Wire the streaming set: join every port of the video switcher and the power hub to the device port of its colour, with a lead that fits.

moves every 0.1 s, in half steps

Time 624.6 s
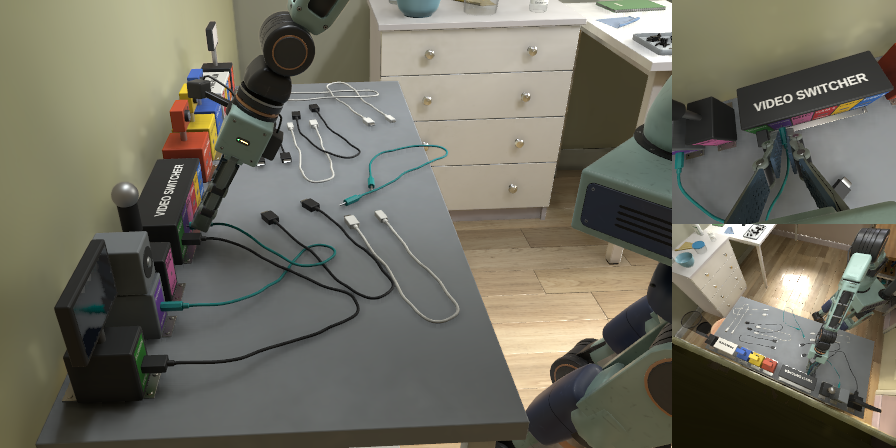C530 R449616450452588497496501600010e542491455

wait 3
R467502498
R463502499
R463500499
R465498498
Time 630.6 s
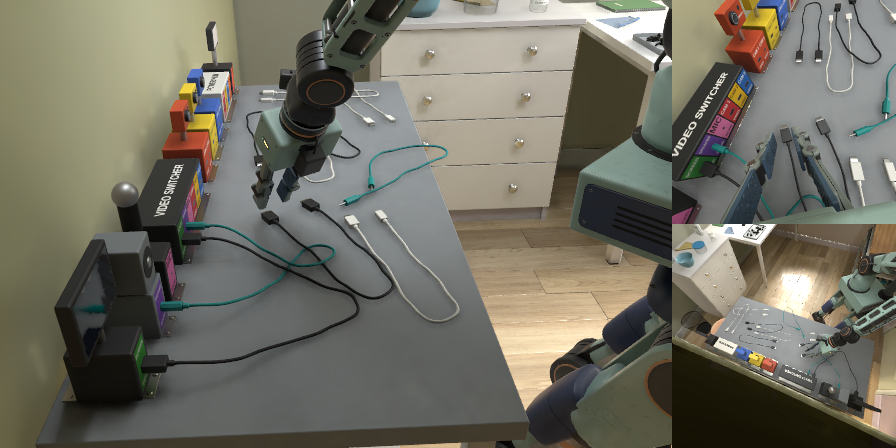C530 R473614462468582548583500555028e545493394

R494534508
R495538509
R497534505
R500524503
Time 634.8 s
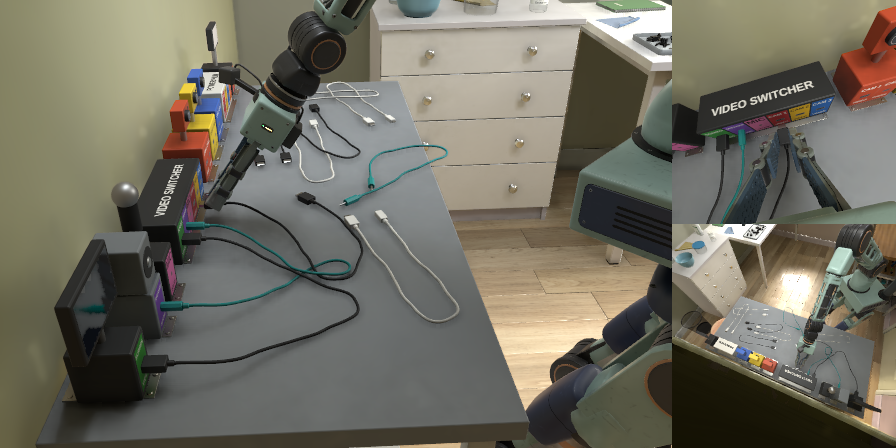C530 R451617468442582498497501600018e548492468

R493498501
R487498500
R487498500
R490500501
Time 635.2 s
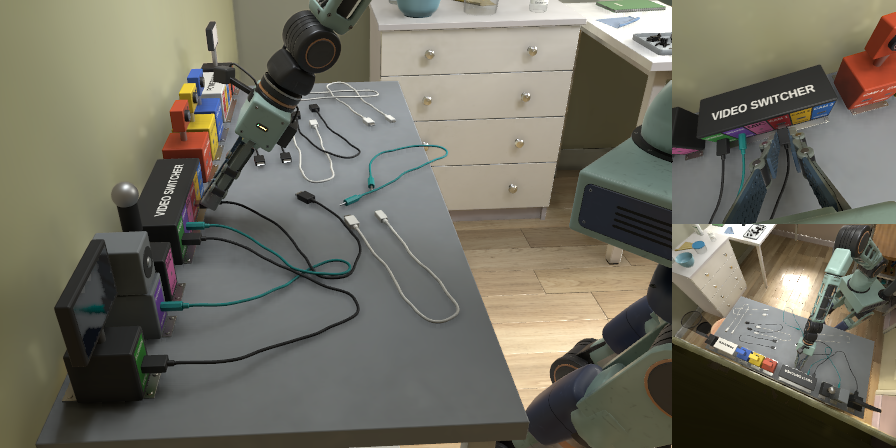C530 R449616469442582498497501600018e548493469

R489502499500500500500
R482500500
R477500501
R470500499
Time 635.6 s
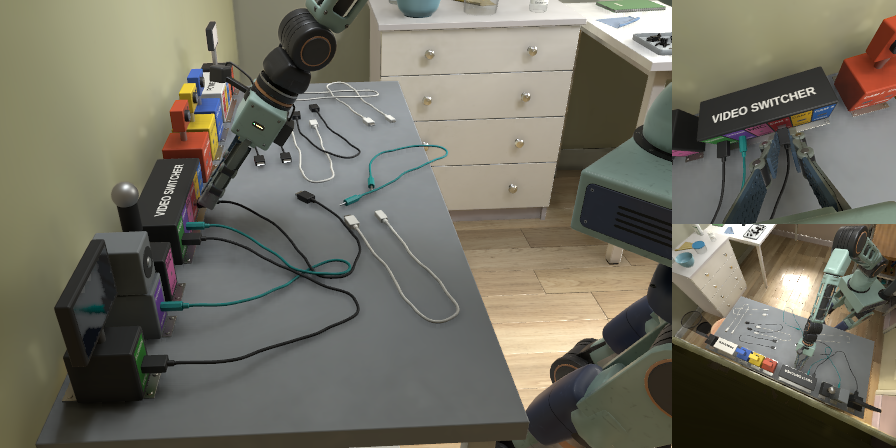C530 R449616468443582498497501600018e548494471

R463500499
R460500499
R460500499
hold
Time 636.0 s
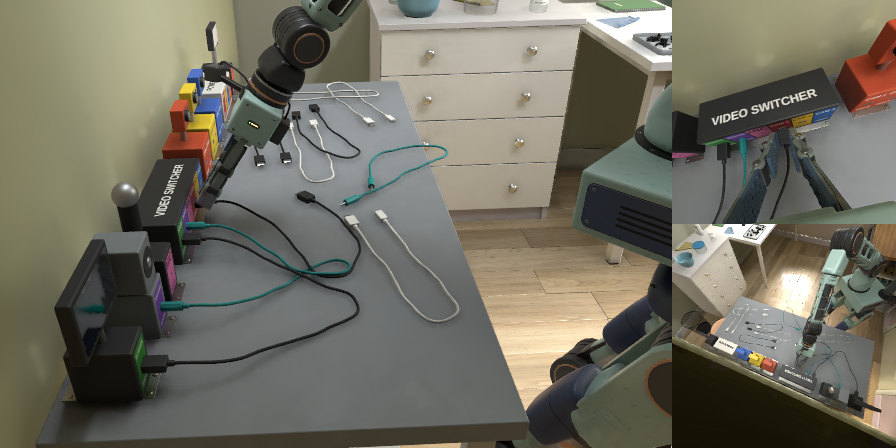C530 R448616468445583498497501600018e548496473

hold
hold
hold
R484500500
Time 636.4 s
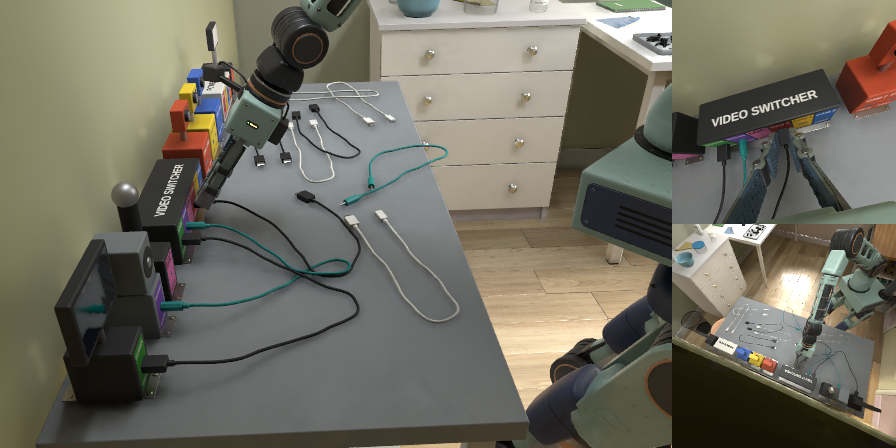C530 R447616468445583498497501600018e548496473

R498500501
R503500500
R504498499
hold
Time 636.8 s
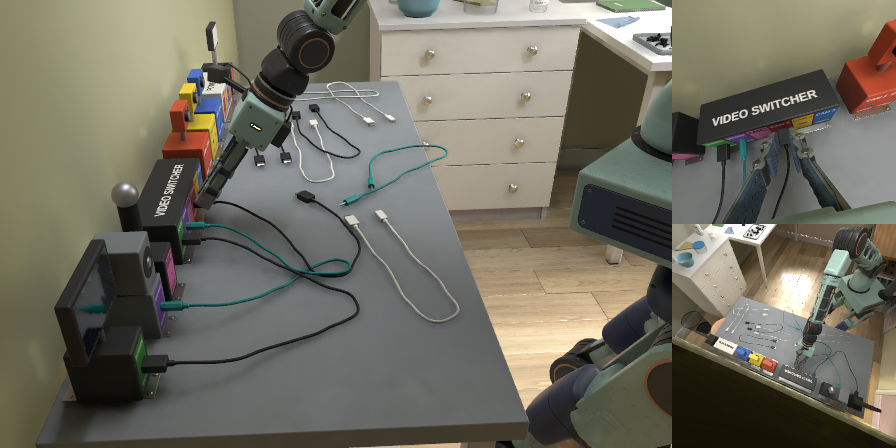C530 R447616468442582497496501600018e547494470

hold
hold
R503498500500500500510
R501498502500500500506
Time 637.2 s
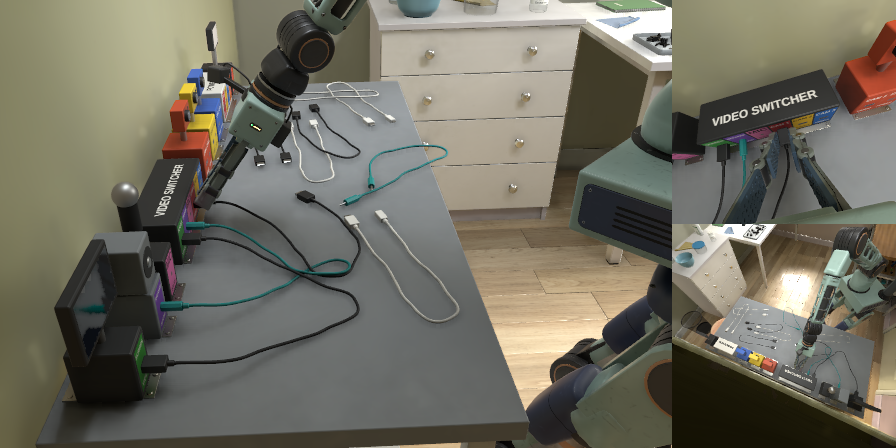C530 R447616468442582498497501600020e547494470

hold
R500500500
hold
hold
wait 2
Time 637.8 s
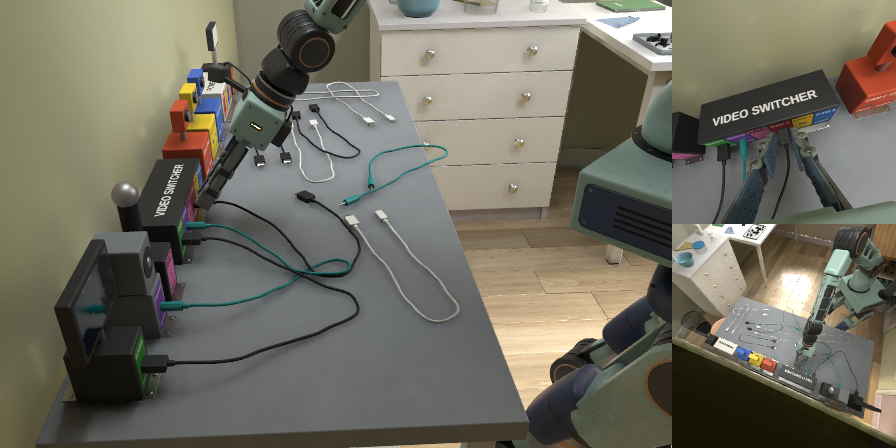C530 R447616468442582498497501600024e547494470

R508486501
R517472502
R531454503500506500500
R544446505500514500500
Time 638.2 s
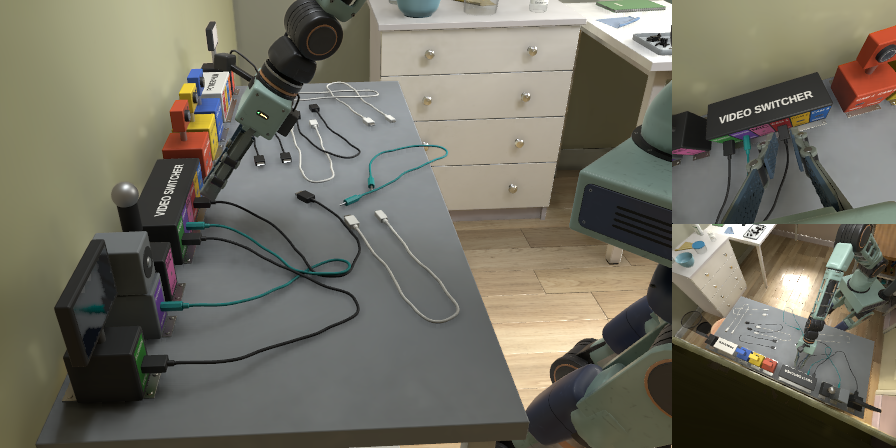C530 R451610469442582499498501600024e552488469

R549462506500522500500
R547484510500532497503
R541496512500538497500
R537500513502538499504
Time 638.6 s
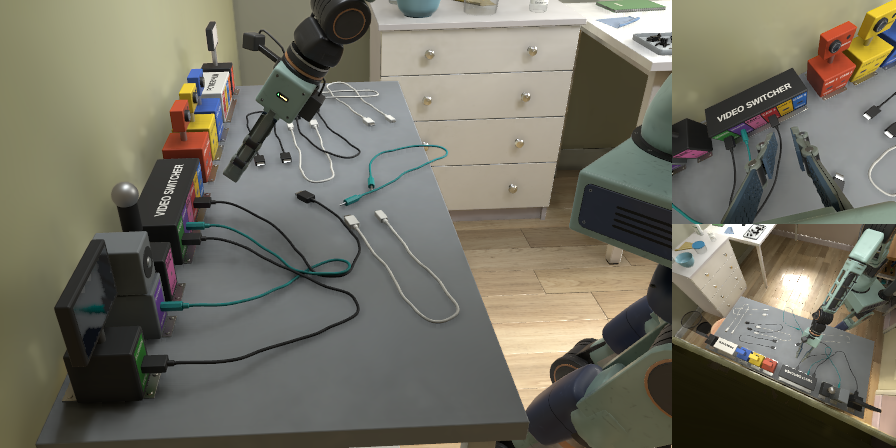C530 R461605471444582511520501598027e553478449

R537502513502538499500
R537502513502538499500
R538504515502538499500
R537506513502538499500
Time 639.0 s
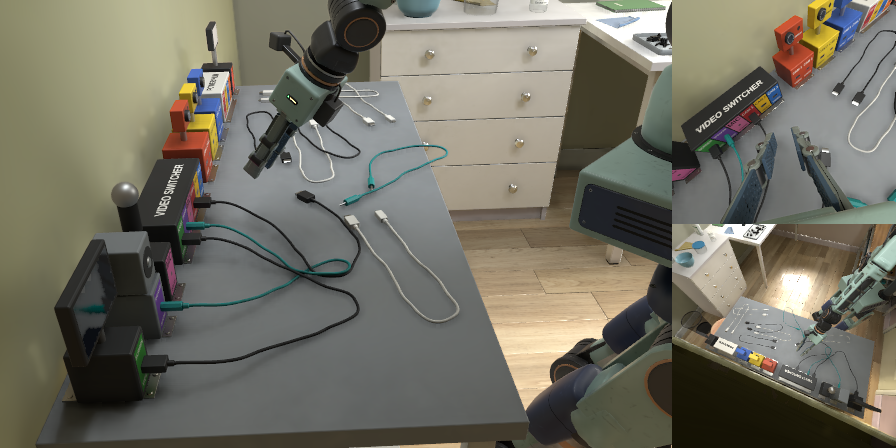C530 R470605474449582526546501589028e550477429

R540508514502536499500
R546510514502534499503
R555522519502532499500
R558532519500526500500
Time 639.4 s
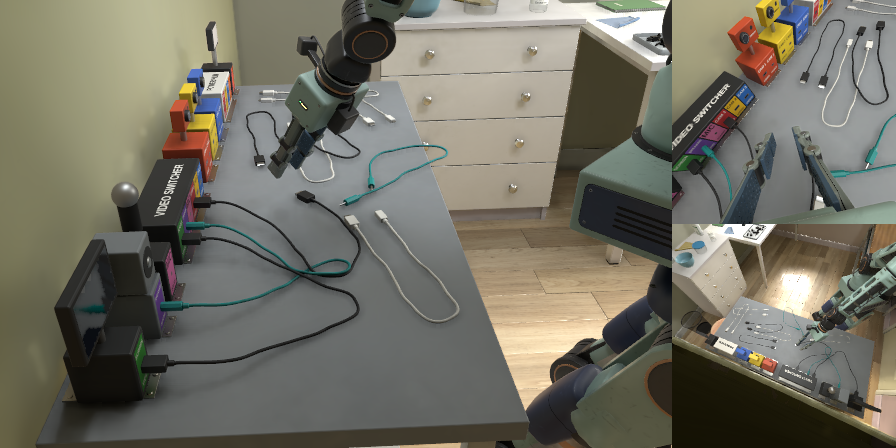C530 R480608477458582539568500574031e549480415

R547534516500514500500
R531526513e486518486
R515514506e491510489
Re497502497
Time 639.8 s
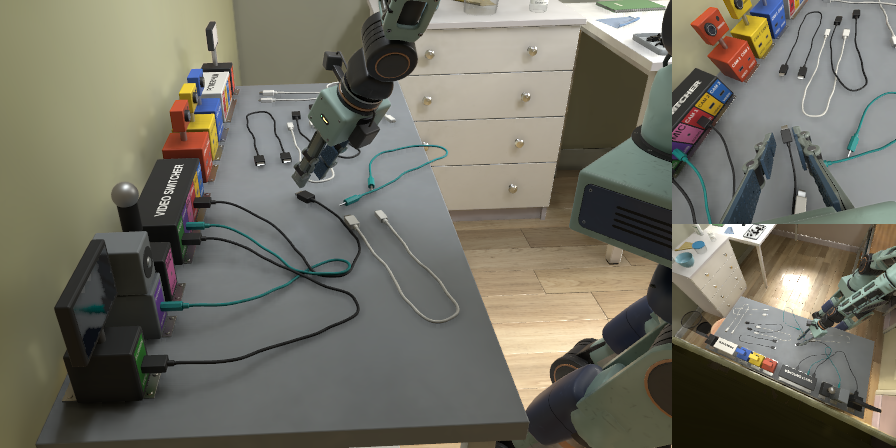C530 R487613480460582541572500569031e546483412

hold
hold
R500500500
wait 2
R497512503500500500495
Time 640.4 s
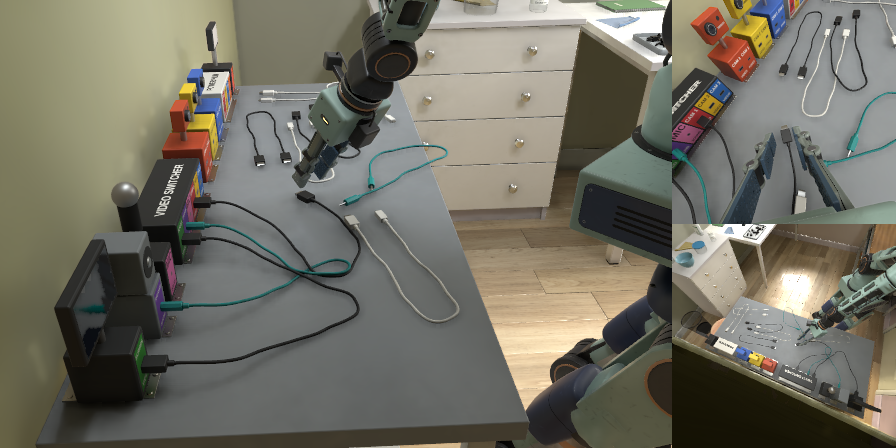C530 R487613480460582541572500569031e546483412

R494524505500502500500
R494536508
R495540507
R495534504
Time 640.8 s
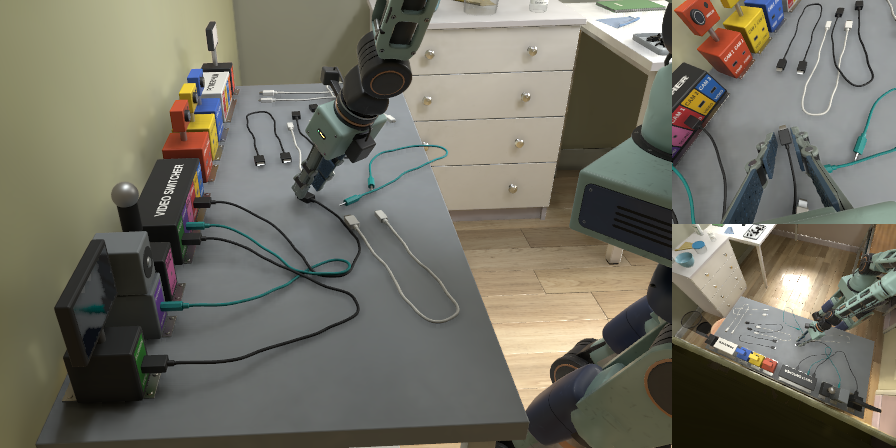C530 R486619481461582542573500569026e541489412

R498522501
R500510500
R500506500497500500490
R500506500499500498490
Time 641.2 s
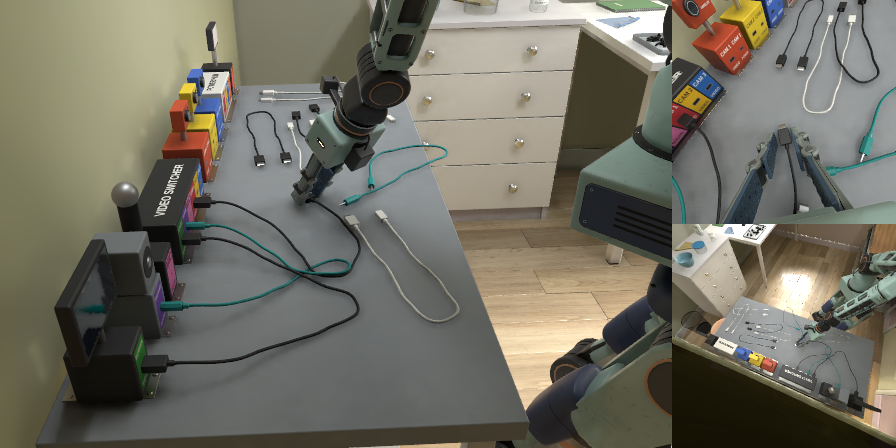C530 R486623481460582541573500569026e539491412

R500506500500500500474
hold
hold
hold
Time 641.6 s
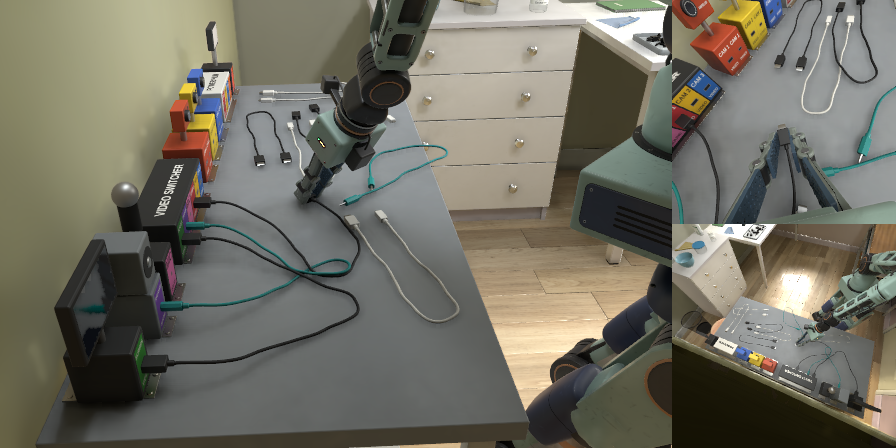C530 R486623482461582542573500568018e539492412

hold
hold
R497486497
R497462497
R497430503500498500500
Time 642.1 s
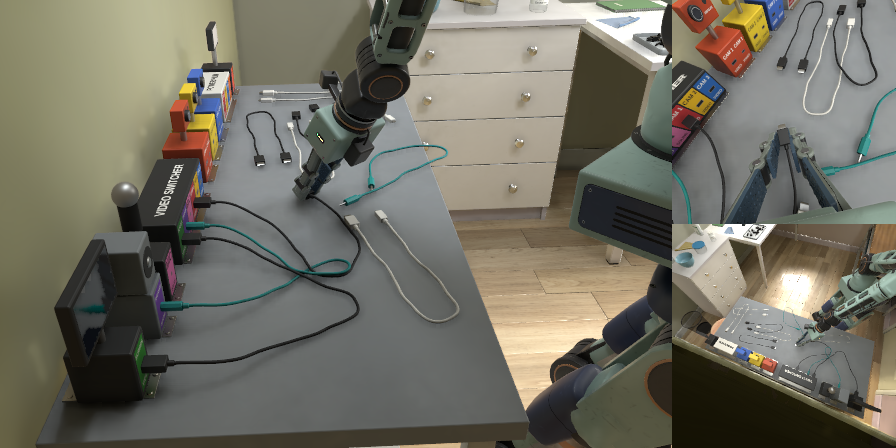C530 R486619481460582541573500569018e541488413

R491414508499492498500
R475432520499478498500
R460458533500466500500
R454484538498462501500
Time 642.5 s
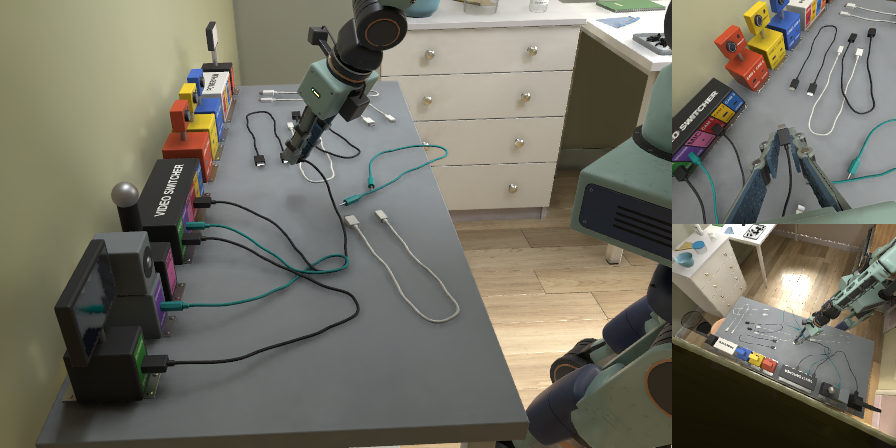C530 R481605486456582535562500579018e551476427

R454494538498462501500
R460498536498464501500
R462500532498466501500
R463502528498468501500
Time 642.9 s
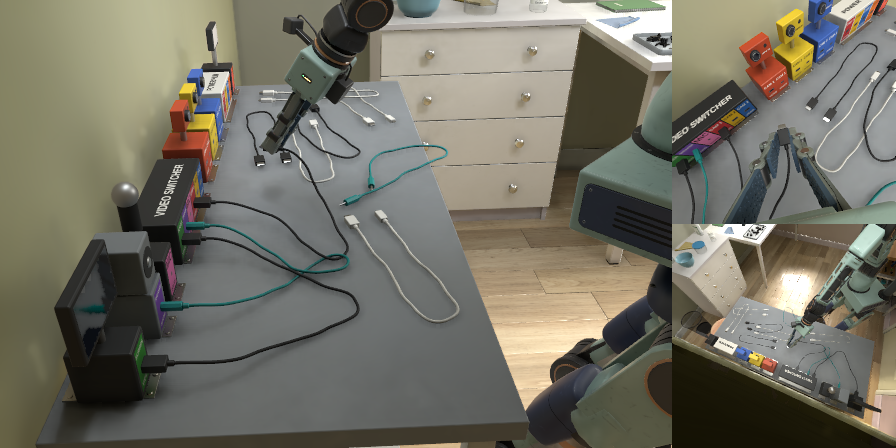C530 R472604493448583522539500592018e556477454

R468502527501472502500
R469500528500474503500
R463504528498470501500
R456502534498464501500
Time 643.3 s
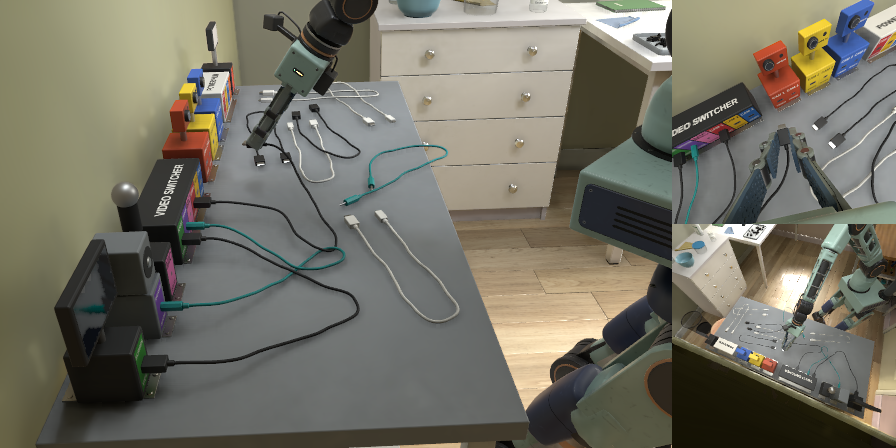C530 R465605498445582512521499598018e566486482

R451512535498466504500
R446532529498472504500
R450550515500482503500
R461554504
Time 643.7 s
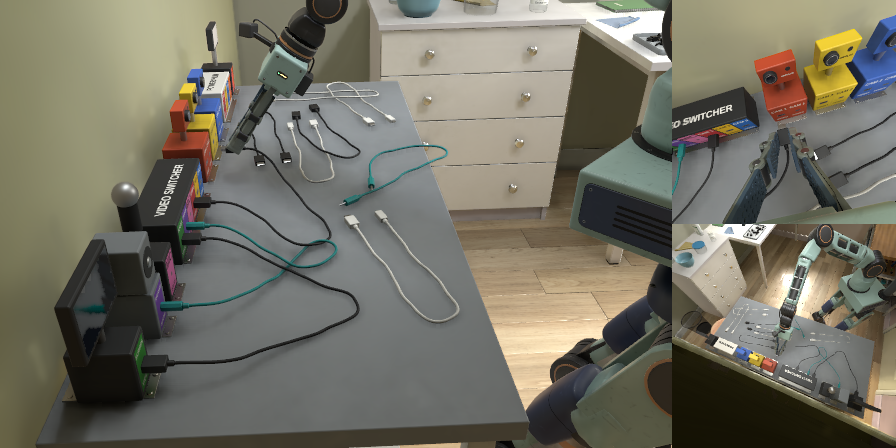C530 R454611506443582498497501600018e571511503

R473540496
R482518497
R487504497
hold
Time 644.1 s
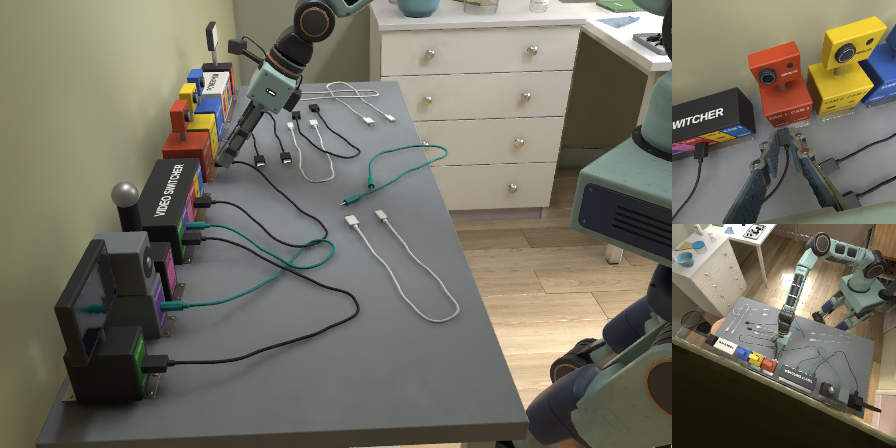C530 R449617506443582498497500600018e566515503

hold
hold
hold
R496498501500498500500
R490498503500496500500
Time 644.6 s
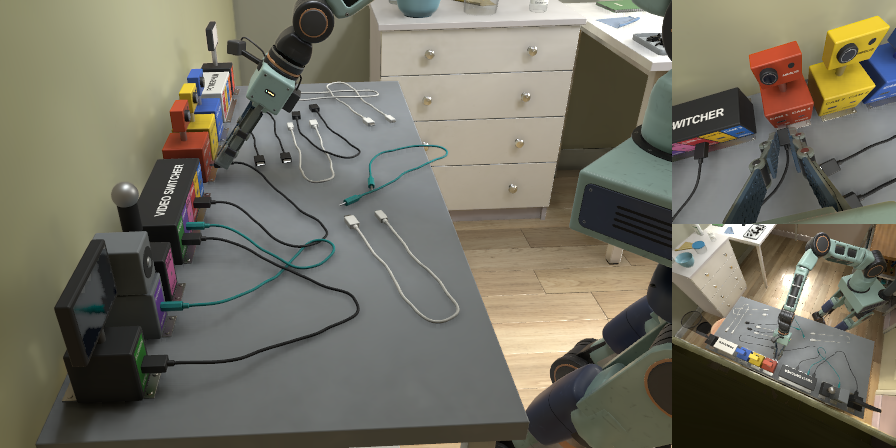C530 R449617505443582498497500600018e566516503

R488498502
R489500499
R487500500
R483500498
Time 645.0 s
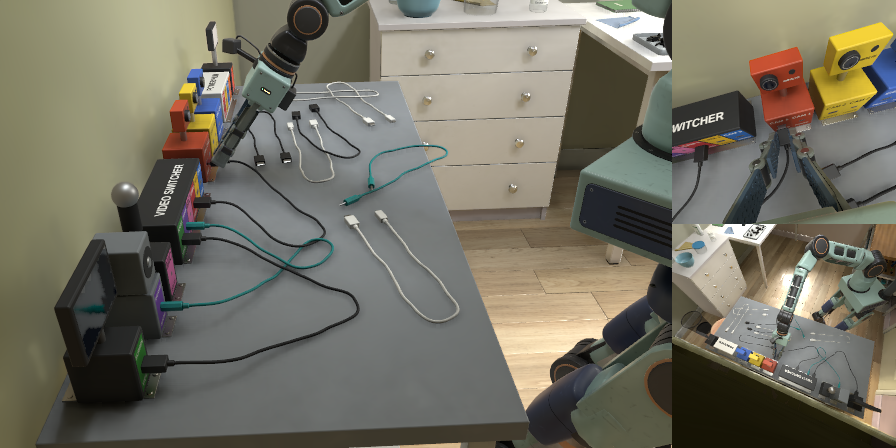C530 R447616506443582497495500600018e565518503

R477498498
R472498497
R465498498
R462496498
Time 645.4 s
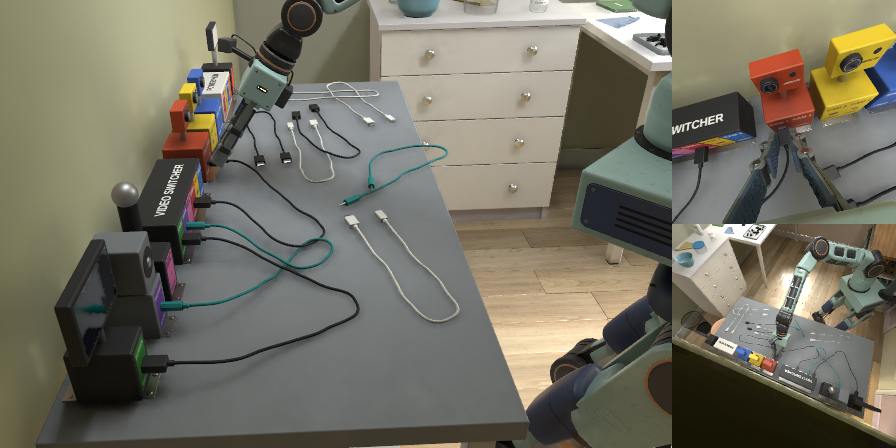C530 R447616506445584497495500600018e563519502

R462498498
R462498498
hold
hold
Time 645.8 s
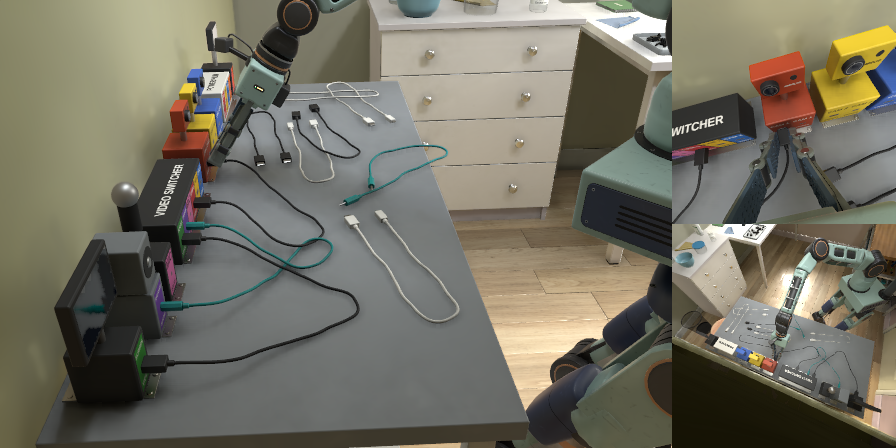C530 R446616506446584497495500600018e562520502

hold
hold
hold
R485498497
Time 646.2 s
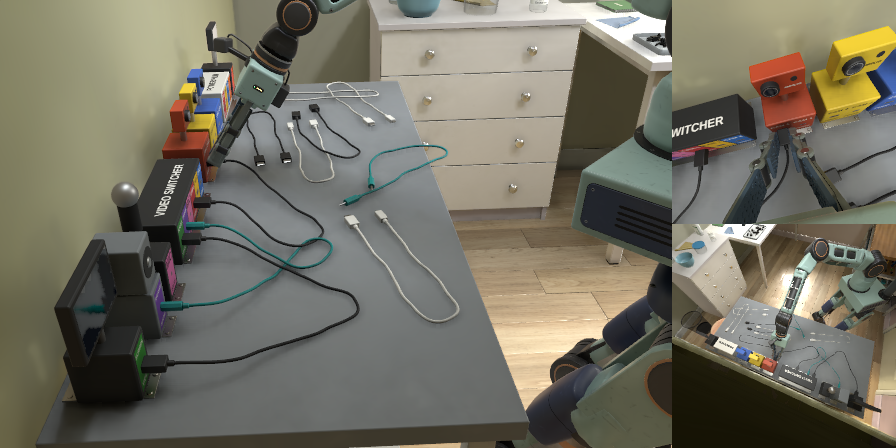C530 R445616506445584497495500600018e562520502

R499498498
R502496499
R503496497
hold
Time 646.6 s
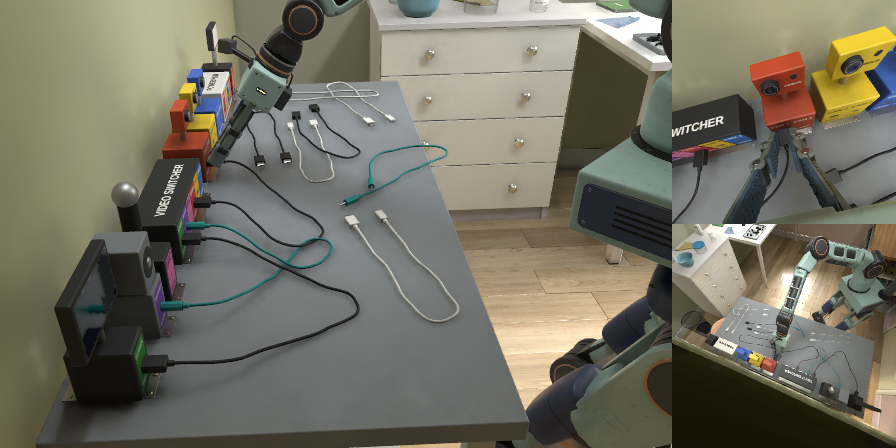C530 R446616506443582497495500600018e564518502

hold
hold
R502496499498500501510
R500496500498500501506
R500496500
